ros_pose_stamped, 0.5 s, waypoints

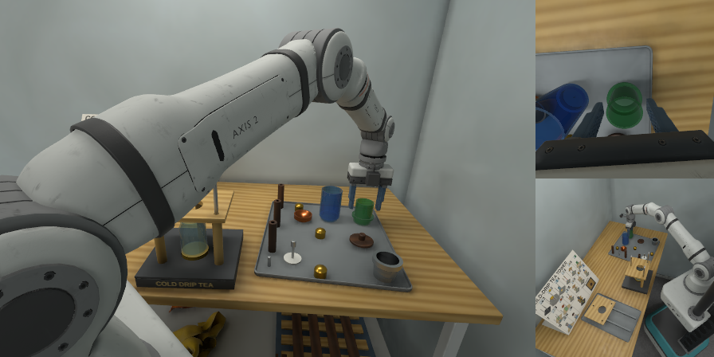R 783 37 60, 0 0 -100, 59 -81 0, 65. Base. Camera 67 -223 414, 69 62 -37, 67 -74 2
pose: {position: {x: 0.7828, y: 0.0366, z: 0.0601}, orientation: {x: 0.951, y: 0.309, z: 0.000, w: 0.002}}
gripper: {position: 0.0652}
base: {forward: 0.0000, left: 0.0000, turn_left: 0.000}

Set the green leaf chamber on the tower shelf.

pose: {position: {x: 0.7825, y: 0.0369, z: 0.0624}, orientation: {x: 0.951, y: 0.308, z: 0.000, w: 0.002}}
gripper: {position: 0.0395}
base: {forward: -0.0001, left: 0.0000, turn_left: 0.000}
